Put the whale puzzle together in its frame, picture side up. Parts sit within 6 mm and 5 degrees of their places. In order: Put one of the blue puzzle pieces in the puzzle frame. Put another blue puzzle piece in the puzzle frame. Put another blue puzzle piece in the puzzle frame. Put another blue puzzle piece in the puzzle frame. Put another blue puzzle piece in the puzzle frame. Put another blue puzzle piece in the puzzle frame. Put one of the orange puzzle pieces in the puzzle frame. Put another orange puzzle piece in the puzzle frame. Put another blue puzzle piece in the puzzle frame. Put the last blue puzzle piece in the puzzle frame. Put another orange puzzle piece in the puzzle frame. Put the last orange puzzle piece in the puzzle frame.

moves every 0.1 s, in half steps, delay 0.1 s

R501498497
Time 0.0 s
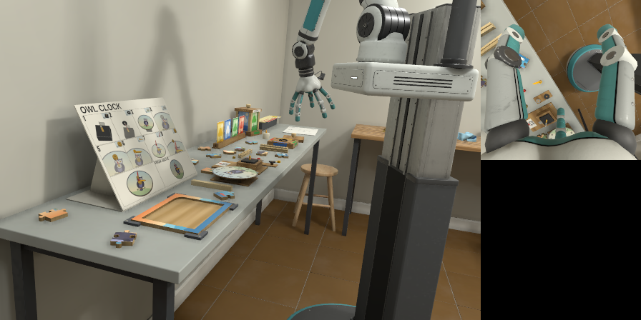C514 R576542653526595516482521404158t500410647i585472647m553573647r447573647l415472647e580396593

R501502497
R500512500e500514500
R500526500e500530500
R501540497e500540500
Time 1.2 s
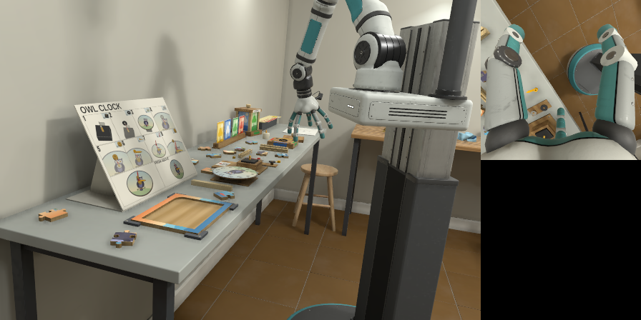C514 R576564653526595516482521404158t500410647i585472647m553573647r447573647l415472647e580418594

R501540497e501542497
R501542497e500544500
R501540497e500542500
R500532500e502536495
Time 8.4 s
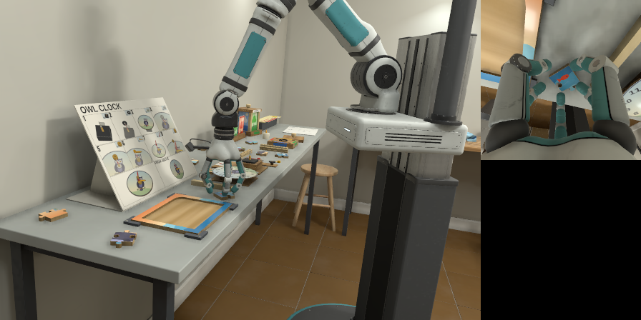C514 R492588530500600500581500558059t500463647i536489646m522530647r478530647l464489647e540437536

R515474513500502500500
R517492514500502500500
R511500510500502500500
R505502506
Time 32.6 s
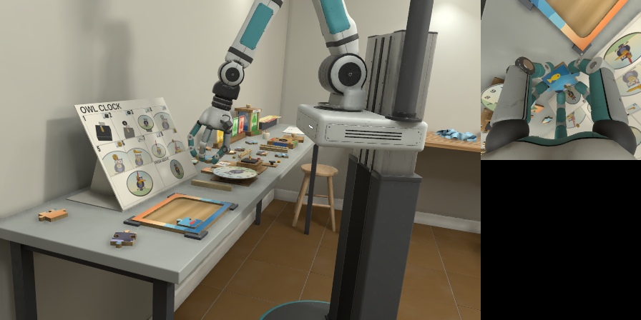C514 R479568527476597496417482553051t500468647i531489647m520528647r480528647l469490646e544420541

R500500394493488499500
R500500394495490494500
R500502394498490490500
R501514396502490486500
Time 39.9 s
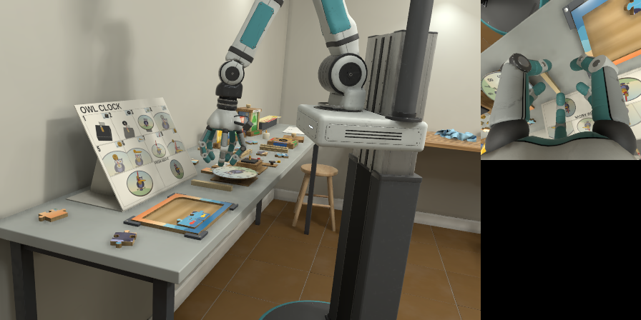C514 R491570540494600498402495519059t500463646i536488647m522531646r478530646l464489647e545419546

R522500611505494496500
R526500611504496498500
R528500610504496498500
R533500608504494498500
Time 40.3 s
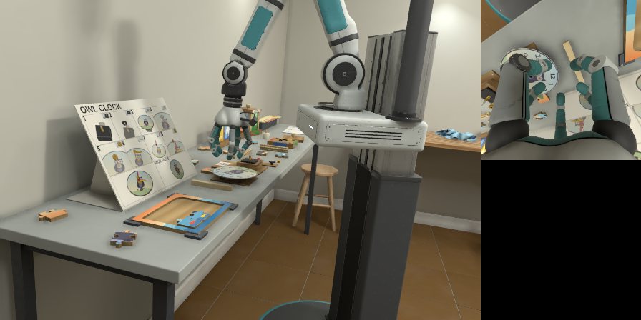C514 R496570563496600500401496515059t500463646i536488647m522531646r478530646l464489647e547418555

R535500607504494498500
R539500605504494498500
R543498604504494498500
R546498602504494500500
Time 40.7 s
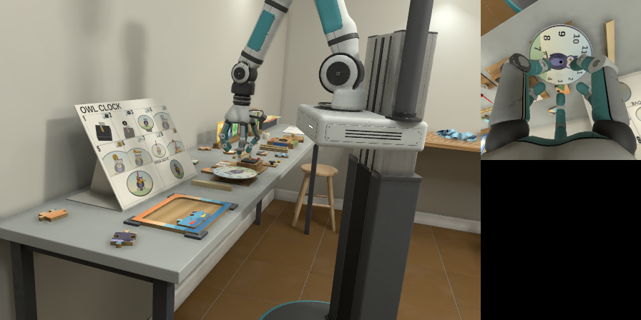C514 R504570586497600501401497510059t500463646i536488647m522531646r478530646l464489647e550419563

R548500601504494500500
R548500601507494501500
R549498603511494504500
R548496601513494505500
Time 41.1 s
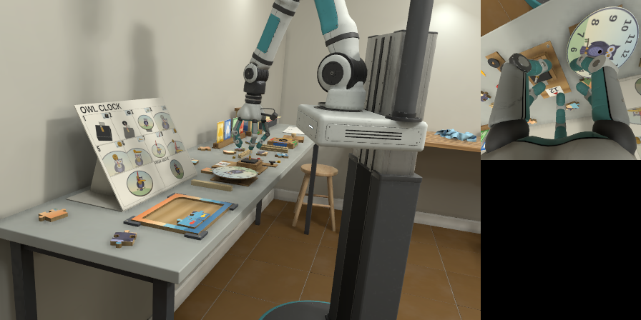C514 R515570611494600505400494504059t500463646i536488647m522531646r478530646l464489647e554419571

R548496601515494504500
R548496601517494503500
R548496601517496503500
R548496601516496502500
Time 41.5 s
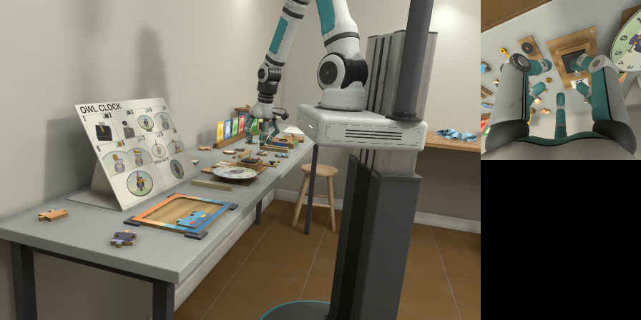C514 R524569629491599514400491500059t500463646i536488647m522531646r478530646l464489647e559420577

R548496601515494500500
R548498601514494496500
R546498602508496494500
R546500602501496493500
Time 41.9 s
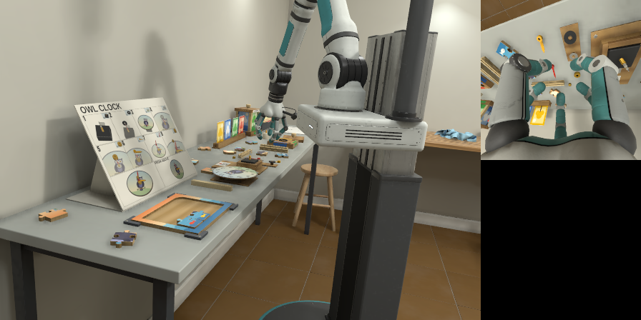C514 R535568651491597522400492495059t500463646i536488647m522531646r478530646l464489647e562423586

R546504602494494492500
R545516600487494491500
R543530595482494490500
R536548578479494492500
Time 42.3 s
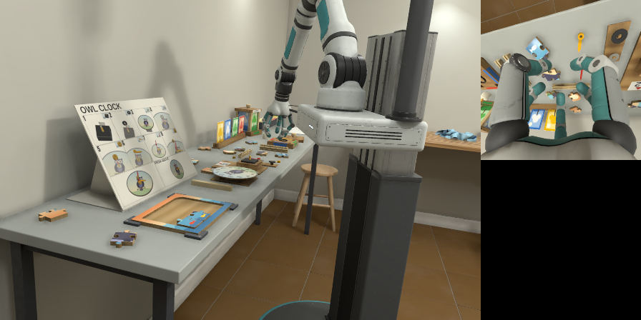C514 R545571673495599515400497491059t500463646i536488647m522531646r478530646l464489647e563433602

R527560560479494492500
R517562538484494494500
R512556521492494497500
R506542508497496499500
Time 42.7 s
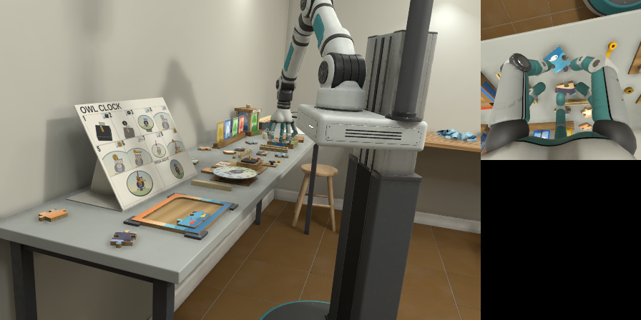C514 R550584685500600500401500486059t500463646i536488647m522531646r478530646l464489647e563448617

R502530504
R500518500500498500500
R499512498
R500504500
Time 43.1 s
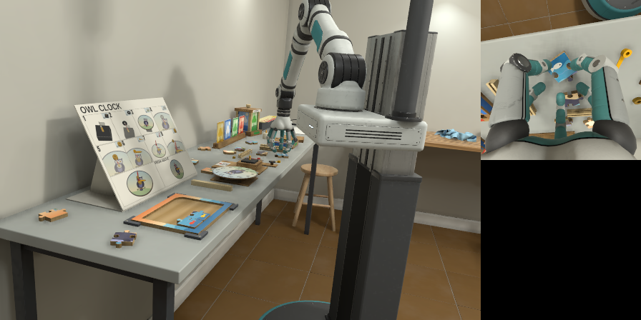C514 R551590685500600499401500484059t500463646i536488647m522531646r478530646l464489647e563451619

hold
hold
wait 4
R499500494
hold
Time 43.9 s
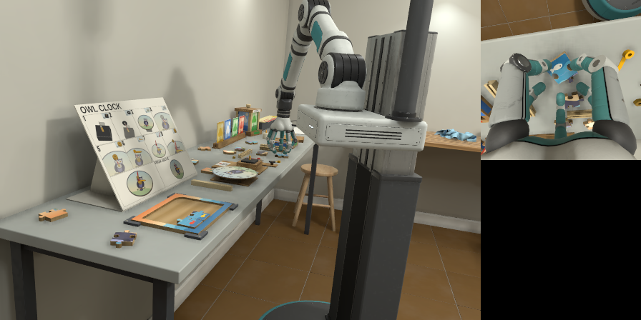C514 R551591685500600499401500484059t500463646i536488647m522531646r478530646l464489647e563452619

R498498496
hold
hold
R506502495500502500500
R511508491500504500500
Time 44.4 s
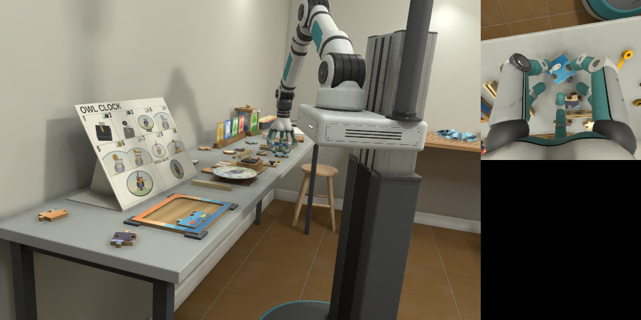C514 R551591685500600499401500484059t500463646i536488647m522531646r478530646l464489647e563451619

R511514491
R506516493
R503512497
R501508497
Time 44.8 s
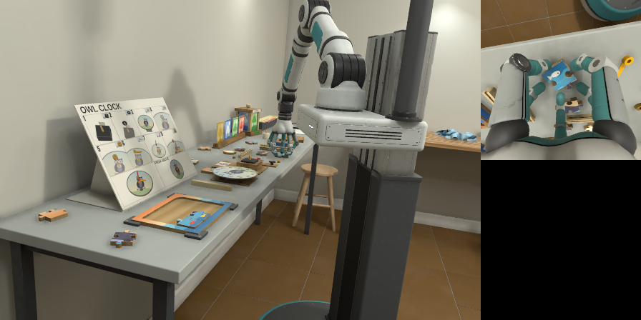C514 R553594684500600499401500486059t500463646i536488647m522531646r478530646l464489647e564453620

R501504497
hold
hold
R500498500
Rt500501500i498501500m500499500r501499500l502500500
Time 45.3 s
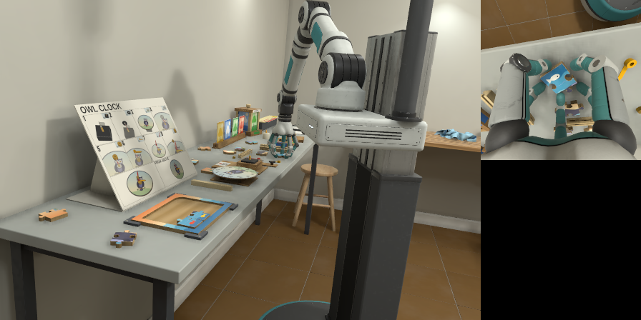C514 R553595684500600499401500486059t500463646i536488647m522531646r478530646l464489647e564453621

Rt500504500i495502500m498496500r503497500l505501500
Ri495502500
Rt500504500i495502500m497496500r503497500l505501500
Rt500504500i495502500m497496500r503497500l505502500
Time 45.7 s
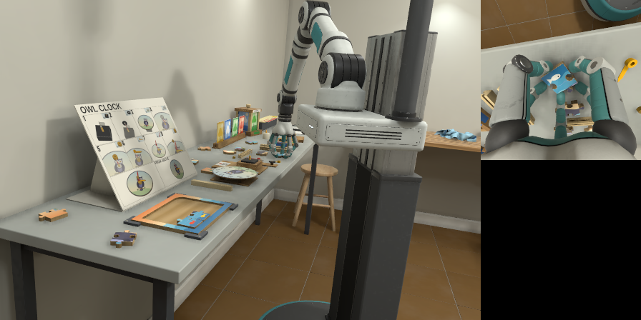C514 R553595684500600499401500486052t500466646i531490647m520528647r480528646l468490647e564453621

Rt500499500i495501500m497496500r503496500l505502500
Rt500501499i498500499m499499499r500499499l501501499
Rt500502499i496501498m498497499r501497499l503501499
Ri497501498m499498499r500498499
hold
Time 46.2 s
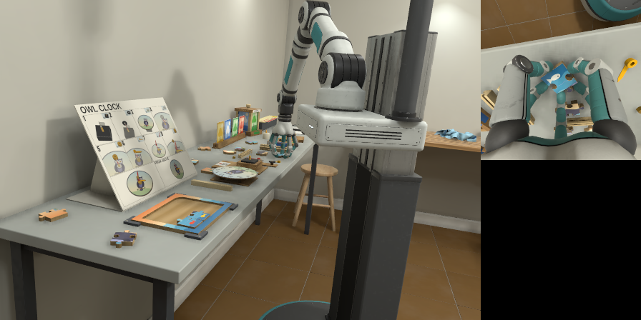C514 R553595684500600499401500486050t500466646i530490647m519527647r481527646l469490647e564453621

Rl503500499
Rm500498499
hold
R499496498
R498478496500502500500
R497454493502504499500
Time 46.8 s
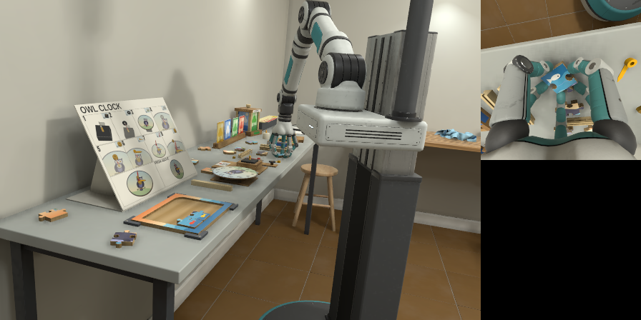C514 R552592684500600499401500487050t500466646i530490647m519527646r481527646l470490647e564452620

R493430484504506500500
R486414469510506502500
R476412447515506504500
R467420427519506507500
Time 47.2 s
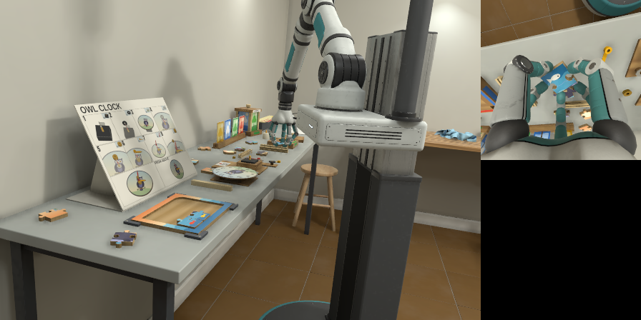C514 R548575675498600509400499491050t500466646i530490647m519527646r481527646l470490647e564437607

R459446413521506508500
R454470404521506508500
R452488399516506510500
R451494397509504509500
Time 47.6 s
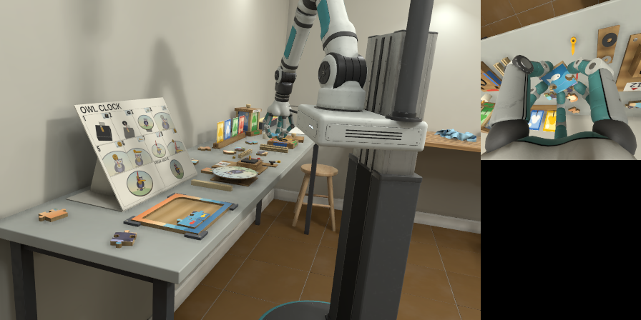C514 R540569658493597522400494495050t500466646i530490647m519527646r481527646l470490647e563424588

R452498399499504507500
R451500401491504504500
R449502402485506500500
R448504400481506497500
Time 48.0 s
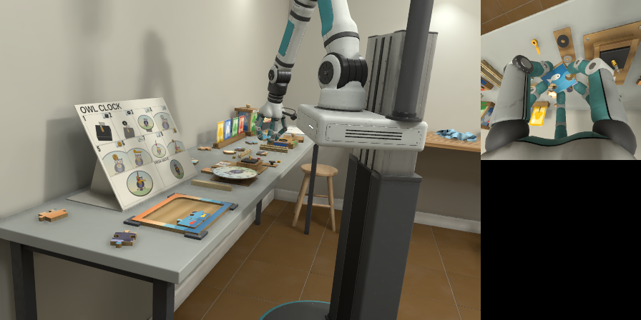C514 R529569636491598518400491499050t500466646i530490647m519527646r481527646l470490647e560420578

R448504400478506495500
R449504402480506494500
R449504402484506494500
R450502400488506497500
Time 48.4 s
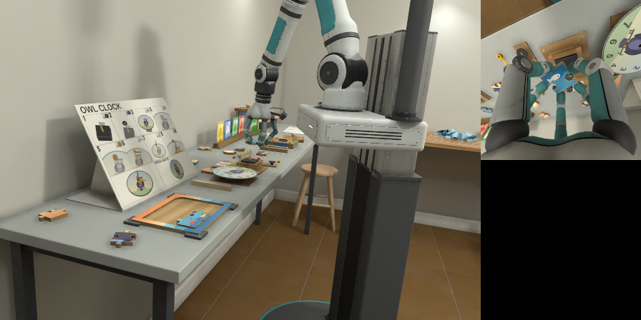C514 R518570614496600506400496505050t500466646i530490647m519527646r481527646l470490647e555419572

R448500400490506498500
R450500400
R450500400496504500500
R450498400496506502500
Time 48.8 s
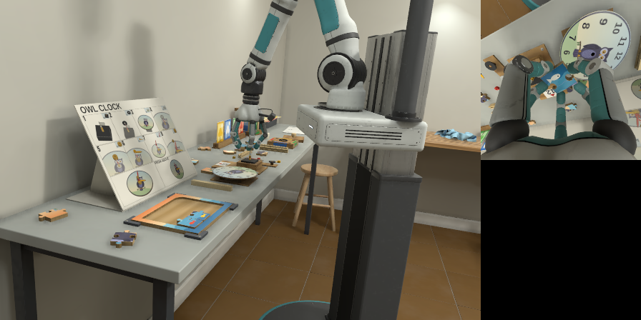C514 R507570593498600503400497509050t500466646i530490647m519527646r481527646l470490647e551419564

R454498398496506502500
R458500398496506502500
R462500397496506502500
R466498395496506502500
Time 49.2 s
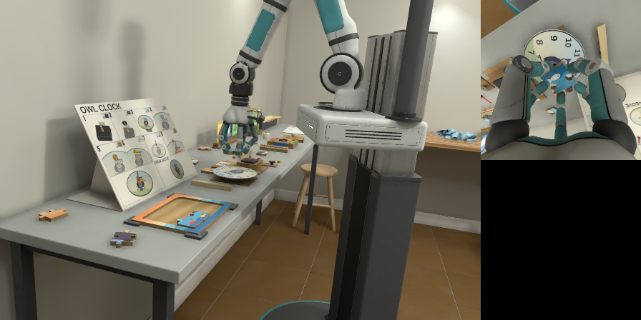C514 R498570570497600502401497514050t500466646i530490647m519527646r481527646l470490647e548418556

R471498392496506502500
R475498391496506500500
R476498390495506502500
R479498391495506504500
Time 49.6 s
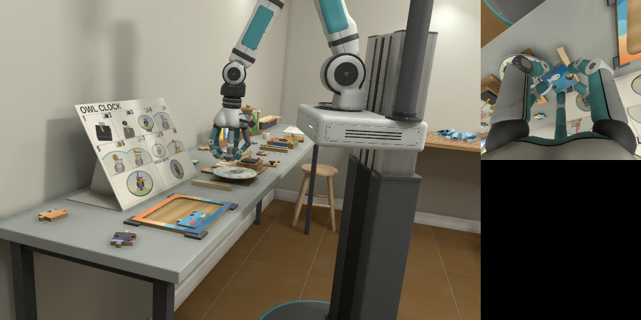C514 R492570544495600500402495519050t500466646i530490647m519527646r481527646l470490647e546419547

R479496391495506509500
R479496391492506512500
R479496391492506510500
R479498391492506506500
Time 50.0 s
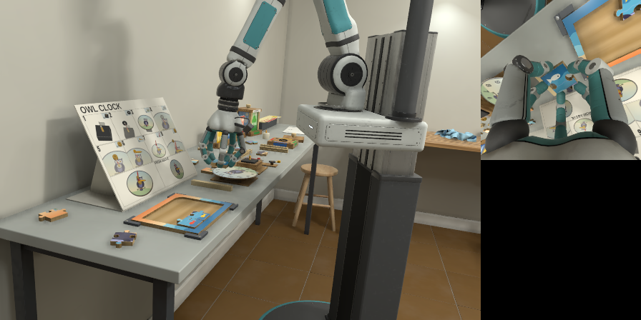C514 R488569523489599498403490523050t500466646i530490647m519527646r481527646l470490647e545419539

R477508392494506501500
R478522398497506493500l504501498
R481542414501506487500
R483558433502506486500
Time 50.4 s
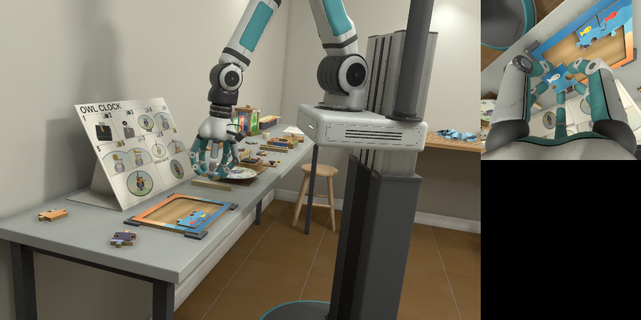C514 R484574501493600497404494528050t500466646i530490647m519527646r481527646l470490646e536425527

R489562457503504488500
R495556474502504490500
R499544487502506495500
R500530496
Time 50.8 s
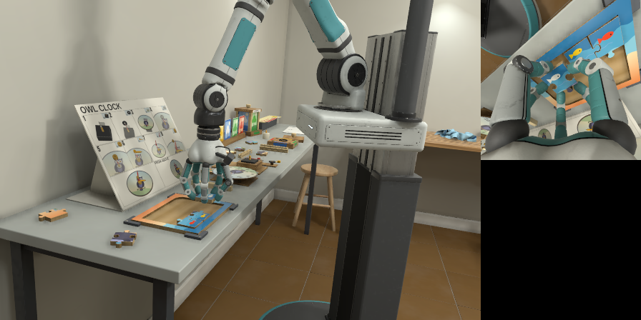C514 R482588494501600501405500532050t500466646i530490647m519527646r481527646l470490646e525435519

R500518500498502501500
R501510502
R501504502
hold
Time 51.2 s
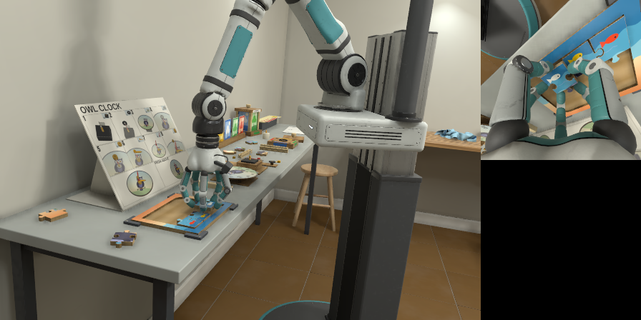C514 R482590494500600500406500533050t500466646i530490647m519527646r481527646l470490646e523437518

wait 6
Rm501498500l503500499
R502498505
hold
hold
hold
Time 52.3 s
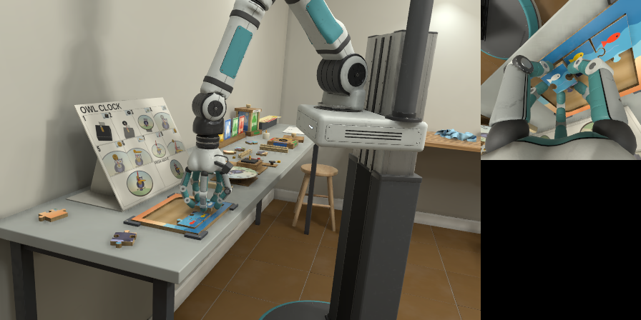C514 R482590494500600500405500533050t500466646i530490647m520527647r481527646l470490646e523437518

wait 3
R503502501
R503504501
R503504501
R501502502
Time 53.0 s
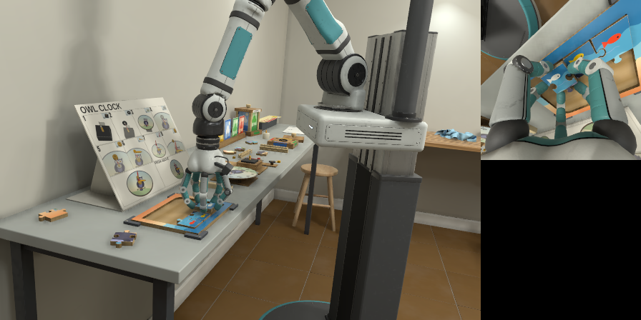C514 R483591494500600500405500533050t500466646i530490647m520527647r481527646l470490646e523438518

hold
R502500504
hold
hold
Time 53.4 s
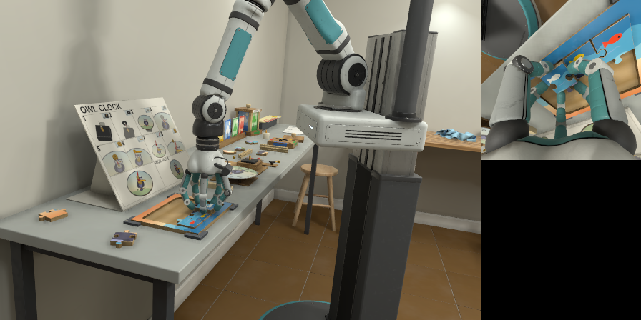C514 R482592494500600500405500533051t500466646i530490647m520527647r481527646l469490647e523438518

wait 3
Rt500501500i499500500m500499500r500499500l502500500
Rt500499500i499500500m500499500r500499500l501500500
Ri501500500m500501500r500501500l499500500
Rt500499500m501501500r499501500
Rt500499500i501500500l499500500
Rt500499500i502499500m502502500r498502500l498499500
Rt500498500i502499500
Rt500499500i504498500m501502500l497499500
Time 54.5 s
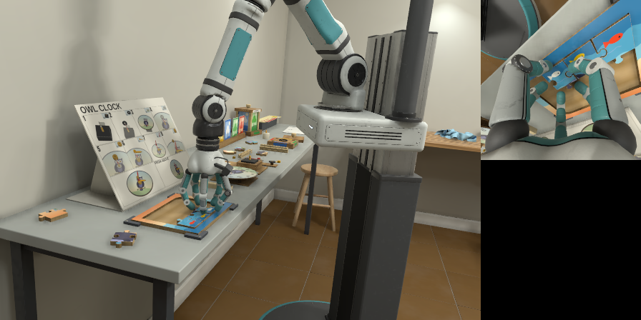C514 R482591494500600500405500533055t500464647i532490647m521529647r479529647l467489647e523438518

Rt500499500r499501500
Rr499501500
Rl499500500
Rl499500500
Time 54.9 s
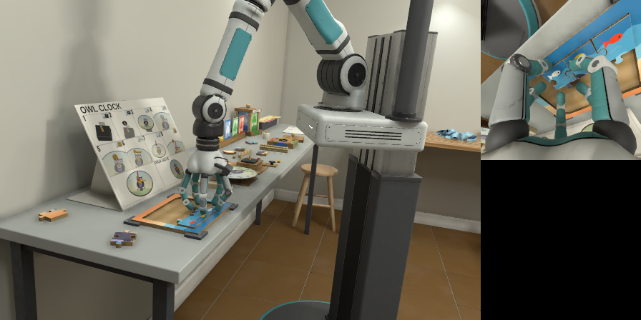C514 R482592494500600500405500533058t500463647i535488647m522530647r478530647l465489647e523438518

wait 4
R502478504499494503500
R503454507498488505500
R506430524496484511500
R508418542493480514500
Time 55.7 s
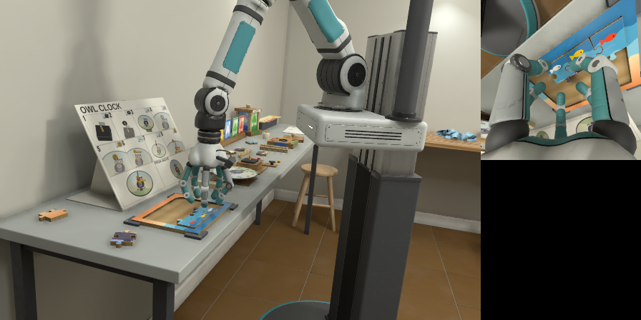C514 R483583496496600498403497525058t500463647i535488647m522530647r478530647l465489647e529431522

R510422566495478518500
R510436585498478516500
R511460598501478513500
R511482607506478508500
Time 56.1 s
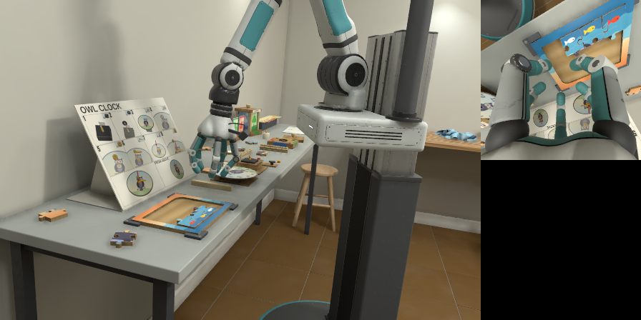C514 R484569513485599494401486509058t500463647i535488647m522530647r478530647l465489647e543421536

R510496610508478503500
R512500609511478500500
R513500611512478497500
R511500611510478498500
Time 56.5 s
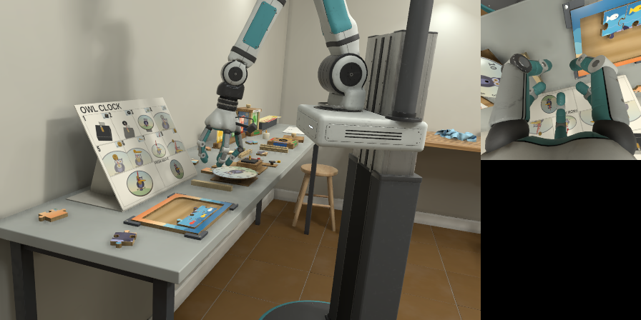C514 R487569539486599498402485489058t500463647i535488647m522530647r478530647l465489647e546419544

R511502611510478498500
R511502611511478500500
R511500611511478500500
R511498611510478498500
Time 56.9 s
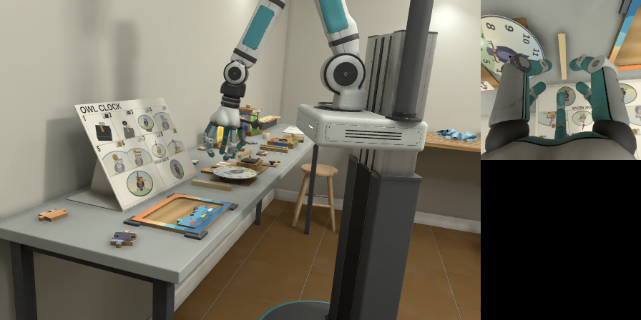C514 R489569560486599501404487474058t500463647i535488647m522530647r478530647l465489647e547418552

R511498611510478498500
R513500611511480500500
R513500611512480501500
R511498611512478503500
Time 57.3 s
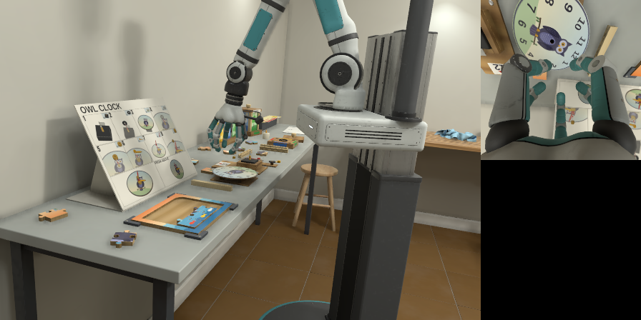C514 R492569584485599506410489458058t500463647i535488647m522530647r478530647l465489647e548419560

R511498611515478504500
R513498611517478503500
R512498609516480502500
R510498610515480500500
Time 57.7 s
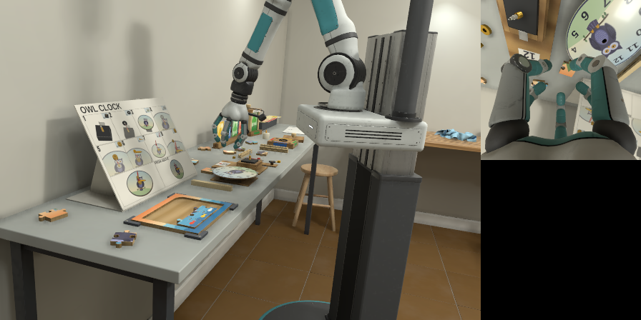C514 R494569607481597513418492443058t500463647i535488647m522530647r478530647l465489647e548420568

R511498611515478500500
R511498611514478498500
R511498611516480497500
R510498610516480497500
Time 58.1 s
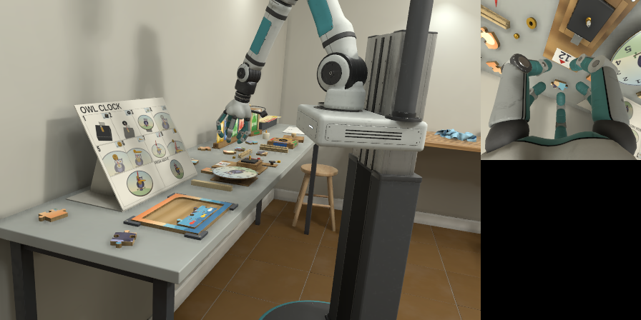C514 R496568634480596521430501429058t500463647i535488647m522530647r478530647l465489647e548423578

R512498609515480495500
R512498609515480493500
R512498609515480493500
R512498609512480492500
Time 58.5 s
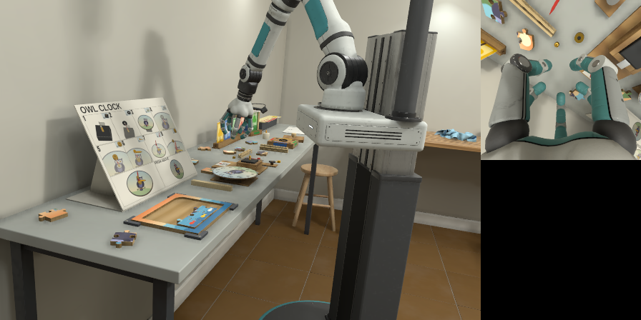C514 R499568658480594527442511419058t500463647i535488647m522530647r478530647l465489647e547428588

R511498607508480490500
R511500607502480486500
R511502607495480485500
R511504607490480483500
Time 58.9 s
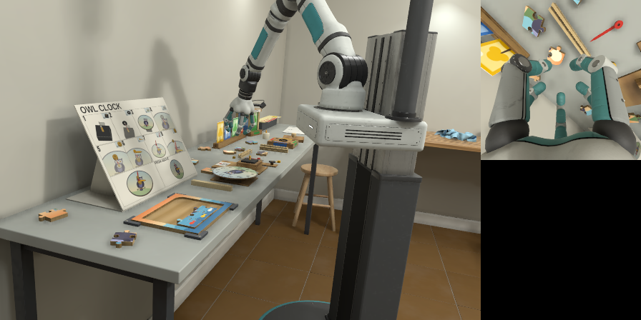C514 R501568679485596524455515412058t500463647i535488647m522530647r478530647l465489647e546437600

R510514599485480482500
R508524591482480484500
R508538580480480485500
R506552567481480487500
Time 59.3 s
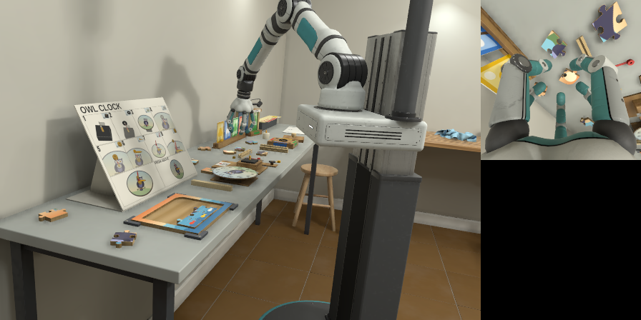C514 R503574699495599509471507405058t500463647i535488647m522530647r478530647l465489647e543456616

R504560549487478491500
R501556532490478493500
R501544517495480498500
R501534506500484500500
